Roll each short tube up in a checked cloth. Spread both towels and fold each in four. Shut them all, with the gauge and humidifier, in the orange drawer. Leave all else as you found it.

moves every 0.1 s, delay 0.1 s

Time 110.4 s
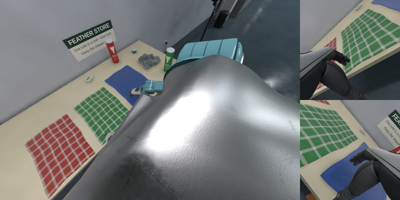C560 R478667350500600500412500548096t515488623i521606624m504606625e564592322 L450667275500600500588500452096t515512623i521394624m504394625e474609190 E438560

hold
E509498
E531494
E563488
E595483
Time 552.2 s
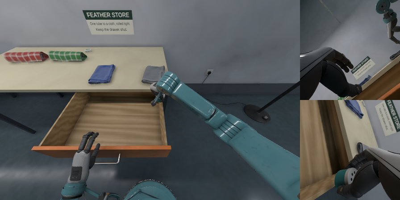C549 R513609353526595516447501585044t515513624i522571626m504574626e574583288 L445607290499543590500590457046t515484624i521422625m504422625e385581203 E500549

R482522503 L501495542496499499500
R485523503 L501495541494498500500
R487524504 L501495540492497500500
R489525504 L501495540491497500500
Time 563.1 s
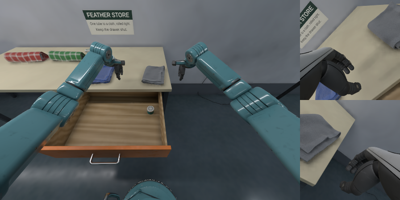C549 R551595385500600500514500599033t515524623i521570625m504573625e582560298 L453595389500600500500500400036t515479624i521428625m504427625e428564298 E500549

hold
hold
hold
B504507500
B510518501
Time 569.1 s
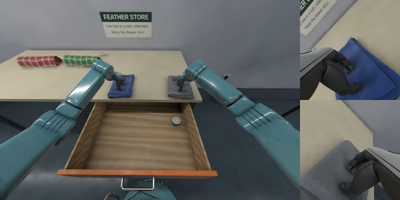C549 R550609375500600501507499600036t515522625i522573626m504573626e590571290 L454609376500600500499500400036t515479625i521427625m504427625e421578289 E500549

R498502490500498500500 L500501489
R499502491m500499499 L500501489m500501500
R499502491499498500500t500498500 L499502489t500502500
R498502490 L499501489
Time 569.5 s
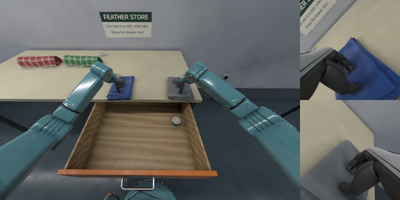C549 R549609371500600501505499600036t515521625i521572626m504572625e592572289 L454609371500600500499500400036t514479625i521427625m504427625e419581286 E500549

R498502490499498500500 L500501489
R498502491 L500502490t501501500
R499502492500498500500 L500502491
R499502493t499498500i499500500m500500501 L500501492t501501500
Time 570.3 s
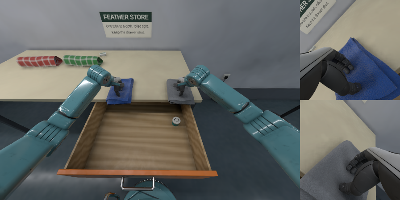C549 R548609365500600501501499600036t515521624i521572625m504572626e596574286 L454609365500600500499500400037t515479624i521427625m504428625e415584282 E500549

Lt500501500i500501500
Rt500498500
R500500499500499500500t500497500i501501500m499502500 L500499500t500502501i500499500m500499500
R500495499501499500500 L500495499502500500500m500498500
R500491498503500501500t500494500i501504500m500504500 L500490499504500500500t500504501i500497500m500496500
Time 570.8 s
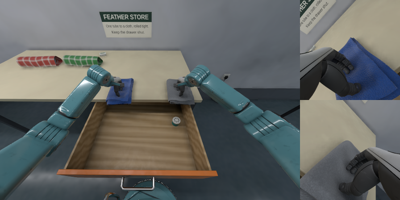C549 R548609365500600502500498600038t515521624i521573625m504573625e596574285 L454609364500600500499500400038t515480624i521427625m504427625e415584282 E500549

R500487497505500501500m500504500 L500488498506500500500t500504500i500497500
R501488494508500500500t501495500i500505500m500505500 L500488494508500500500t500504500i500495500m500496500
R502491488511500500500t500498500m500502500 L501491488512500500500
R503494479514500500500t500497500i499505500m500504500 L503493480515500500500t500503500i500496500m500496500
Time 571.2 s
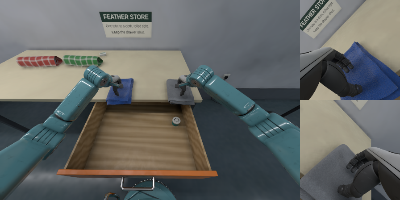C549 R549604363500599511500489599048t515515624i522578626m504578625e599574283 L454604363500599511499511401047t515485625i521423625m504423625e413585280 E500549

R505495469516500500500 L506495471516500500500t500503500i500497500m500496500
R506496463517500500500t500496500i500504500m501505500 L507497466516500500500t500504500i500496500m500496500
R506498463517500500500t500496500i500503500 L506498465516500500500t500504500i500496500m500496500
R504500469516500500500t500496500i500504500m500504500e520507468 L504500471517500500500t500504500i500496500m500496500
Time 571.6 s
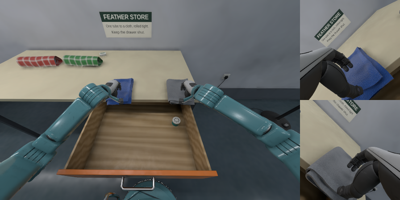C549 R551602351500594534501466594056t515511624i521582626m504583625e609579271 L456602351500594534499534406055t515488625i521418625m504418625e406592268 E500549

R502503478516500499500t500496500i500504500m500503500e513507473 L502503479517500500500t500504500i500496500m500496500
R501507485517500499500t500496500i500504500m500504500 L501508485516500500500t500504500i500496500m500496500
R500513489517500500500i500503500 L500513489516500500500t500504500i500496500m500497500e496510467
R500517491516500500500t500496500i500504500m500504500 L500517491517500500500t500504500i500496500m500496500e500511466
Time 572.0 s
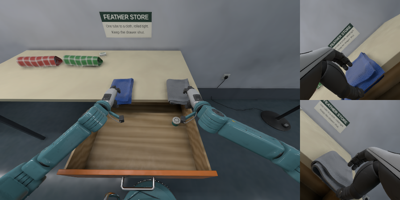C549 R552603342500583556500444583065t515507624i521587626m504587625e615582259 L457603343500583556500556417065t515493625i521413625m504413625e403598252 E500549

R500519493517500500500 L500519493517500500500e505512466
R500517496515500500500 L500518495515500500500t500502500i500498500e509511471
R500515499511500499500m500501500 L500515499511500500500m500499500
R500512503508500499500 L500512503508500500500
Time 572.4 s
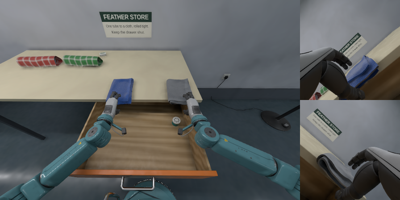C549 R552610341500568573500427568072t515504624i521590626m504590625e614589249 L457610341501568573500573432071t515496625i521410626m504410625e404602239 E500549

R499510505505500500500 L500510506505500500500
R500507506503500500500 L500508506503500500500
R500505506502500500500 L500505506502500500500
R500503504502500500500 L500503504
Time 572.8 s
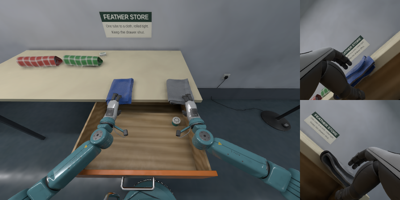C549 R552614343500563578500422563072t515503624i521590626m504590625e611592247 L457614343501563578500578437072t515497625i521410626m504410625e408605236 E500549

L500501502501499500500
hold
hold
hold
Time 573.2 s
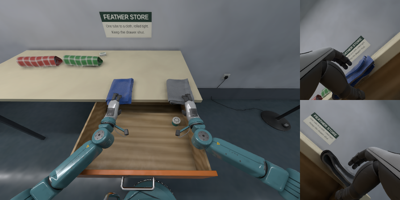C549 R551614343500562579500421562072t515503624i521590626m504590625e610593248 L457614344500562579500579438072t515497625i521410626m504410625e409605236 E500549

R501500503t500499500i500501500m500501500 L499500502t500501500i500499500m500499500
R501500506t500498500i500502500m500502500 L499500505t500502500i500498500m500498500
R500500509 L500500509
R500499510t500497500i500502500m500502500 L500500510t500503500i500498500m500497500
R500499511m500502500 L500500510500501501500
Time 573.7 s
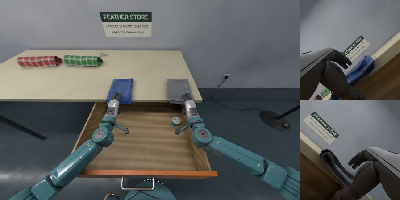C549 R552614346500562578500422562075t515502624i521592626m504592625e610593249 L457614346500562579500579438075t515498625i521408626m504408625e410605237 E500549

R500500511500501500500 L500501510
R500500511 L500500511500500500500
R500500512 L500499512
R500499512 L500499512
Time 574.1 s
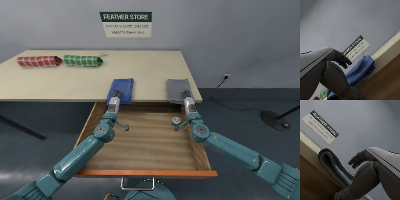C549 R552614350501562579501421562079t515500624i521593626m504594625e608593251 L457614351500562579499579438079t515500625i521407626m504406625e411605241 E500549

R500498511e498498509 L500499511
R501498508 L500498508t501497500i500502500m500501500
R501498505t500503500i500498500m500497500 L500497506t501499500m500502500
R500496502t501505501i500499500m500499500 L500496502t500497500i500502500
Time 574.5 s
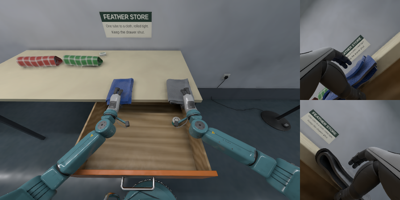C549 R552613355501562579501421562079t515500624i521593626m504594625e607593254 L457613355500562579499579438078t515500625i521407626m504406625e412605244 E500549

R499493500t501512501i500494501m500496500 L500494500t500487501i499508501m500505500e495497504
R500491499t500503500i500497500 L500491499t500497500i500503500m500504500
R500490499t500506500i500496500 L500490499t500495500i500504500
R500489499t500498499i500502499m500498500 L500489499t500504499i500498499m500502500
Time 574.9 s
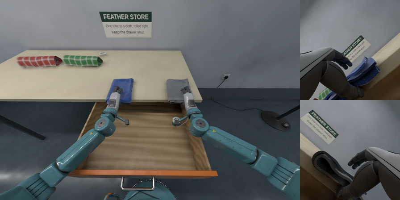C549 R552611355501562578500422562066t516508625i521589626m504590625e607592255 L457611356500562579499579438064t515492625i521413626m504411625e411604246 E500549

R500489500t500502500i500498500m500495500 L500489499t500500499i500501500
R500490500i500496500 L500490499t500488499i500508499m500506499
R500492500t500504500m500495500 L500492500t500497500i500505500m500505500
R500494500i500496500m500496500 L500494501t500497500i500502500m500502500
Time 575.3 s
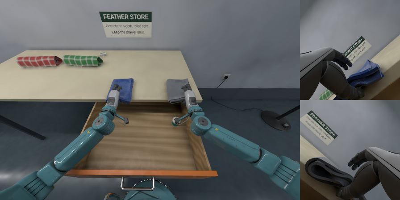C549 R552606355501562578501422562062t515509625i521587626m504586625e608591256 L457606355500562579499579438061t515491624i521416625m504414625e409603247 E500549

R500497501i500499500m500498500 L500497502t500492499i500505500m500504500
R500499503t500513499i500491499m500495499 L500499503t500499500i500502500m500502500
R500500505t500503500i500496500m500496500 L500500505t500497500i500503500m500502500
R500500507t500501500i500499500m500499500 L500500506t501490499i500508499m500505499
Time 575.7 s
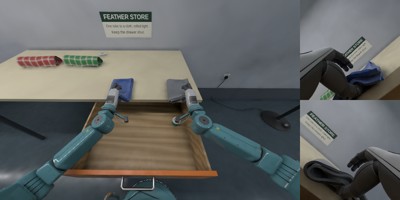C549 R552605355501562579501421562053t515514624i521582626m504582625e608590256 L457605356500562579499579438048t515483624i521421625m504419625e409603248 E500549

R500501507t500505500i500496500m500497500 L500500507t500501500i500501500m500501500
R500501505t500499500i500498500m500498500 L501500506t500496500i500503500m500502500
R500500504t500499500i500499500 L500501504t500505501i500497501m500501501
L500501502t500503500i500498500
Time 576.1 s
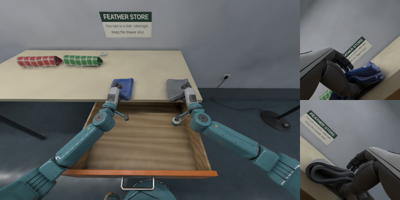C549 R552605358501562578501422562043t515519624i521577625m504578625e607591257 L457605359500562579499579438043t515481624i521424625m504421625e410603250 E500549

R500500501
hold
hold
hold
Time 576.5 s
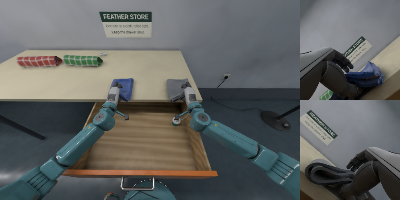C549 R552605359501562579501421562046t515516624i521577625m504577625e607591258 L457605359500562579499579438047t515484624i521423625m504422626e410603250 E500549

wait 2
Rt500499500
hold
Rt500502500i500498500 Lt500498500i500501500m500501500
R500501500t500509499i500495499m500498499 L500501499t500491499i500505499m500503499
R500502499t500501500i500499500m500499500 Lt500499500i500501500m500501500
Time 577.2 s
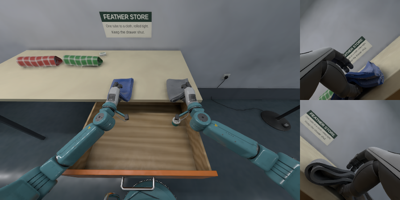C549 R552605359501562579501421562045t515517624i521576625m504577625e607591258 L457605359500562579499579438045t515484624i521423625m504423625e410603250 E500549

Rt501509499i500494499m500496500 L500501499t501490499i500506499m500504499
R500501499t500501500i500499500m500499500 L500501499t500500501i500501501m500502501
R500502499501499500500i500499500 Lt500497500i500502500m500502500
R500502499t500508499i500495500m500497500 L501501500t500489498i500507499m500505499
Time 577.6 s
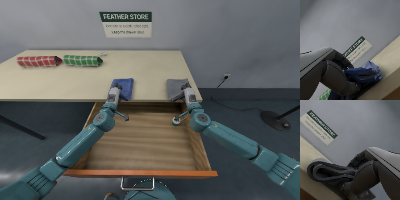C549 R552605358501562579500421562036t516523624i521572625m504575625e607591257 L457606359500562579499579438036t515478624i521427625m504426625e410603249 E500549

R500502499t500500501i500499500m500499500 L501502499t499500500i500501500m500501500
R500502499t500502500i500497500m500496500 L500502499501500500500t500494499i500504500m500503500
R500502499m500496501 L500501499t500503501i500499501m500501501
R500502499t500503500i500497500 L500502499t500499501i500503500m500505500
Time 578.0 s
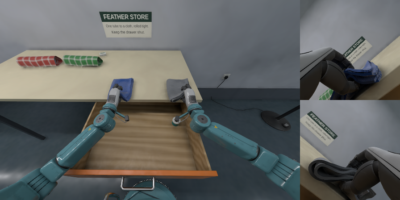C549 R552606358500561579500421561031t515525624i521570625m504572625e607591257 L457606358500561579499579439027t515473623i521431625m504429625e411603249 E500549

R500502499i500497500m500495500 L500502499t500499500m500501500
R499502499t500503500i500497500m500495499e501498502 L500502499t501488497i500508498m500504498
Rt500503499i500499500m500498499 L500502499t500498500i500503500m500504500
R500501499t501511498i500494499m500497499 L500502499t500499501i500502501
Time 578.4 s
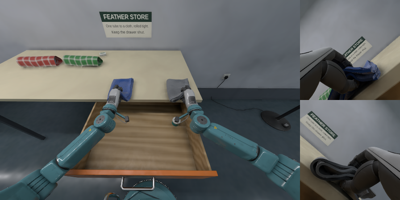C549 R552607357500561579500421561023t515528624i521566625m504566625e607591257 L457607358500561579499579439018t516468623i521436624m504433624e411604248 E500549

Rt500503500i500497500m500497500 Li500501501m500503501
R500501499t500505499i500496499m500498500 L500501500t501493498i500504499m500502499
R500501500t501516494i500489496m500494498 Lt502480493i499513495m500507497
Rt503527488i499482493m500490496 Lt503470488i499519493m500510496
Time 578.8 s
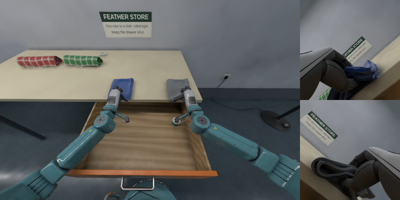C549 R552608357500561579500421561014t516534623i521562624m505563625e608591257 L457607358500561579499579439013t516466623i521439625m504437625e411604248 E500549

hold
Lt503476489
Rt503523490i500485495m500493498 Lt503475488i499517493m501508497
Rt503524490 Li499518493m501509497
Ri500483493m500492497 Lt503475488
Rt503525489i499483493m500491497 Lt504474488m500509497
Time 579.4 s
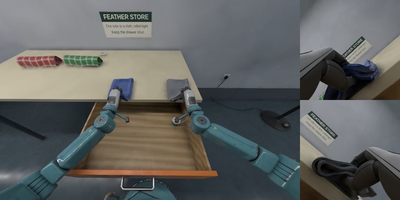C549 R552608357500561579500421561006t516538622i521559624m504560624e608591257 L457607358500561579499579439006t515462623i519441624m504440624e411604248 E500549

Rt502526488i498482493 Li501519492m500510496
Rt502526488 Lt504473487
Rm501490496
Ri499482492
Lt502472487
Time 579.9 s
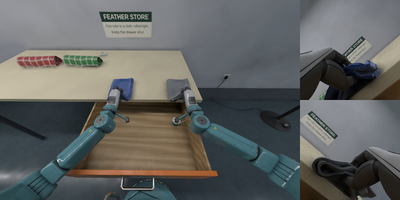C549 R552608357500561579500421561006t516537623i520558624m504558624e608591257 L457607358500561579499579439005t517462623i523442625m504441624e411604248 E500549

Rt503527487
hold
R500499500 L500499500m501510496
R500497501499500500500 L500497501499500500500i496519492
R501493503498500500500 L500494503498500500500
R501490505497501500500 L500490504497500500500
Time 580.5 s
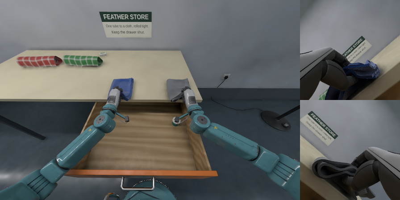C549 R552607357500562579500421562006t515537623i519558624m504558624e608591257 L457607358500562579499579438005t516462623i520442625m504442625e411604248 E500549

R500487506497501500500 L500487505497500500500i501520492
R500485506497500500500 L500486506497500500500e492490514
R500484506496500500500 L500485506496500500500t503471487e492489516
R500483507496500500500 L500482507496501500500
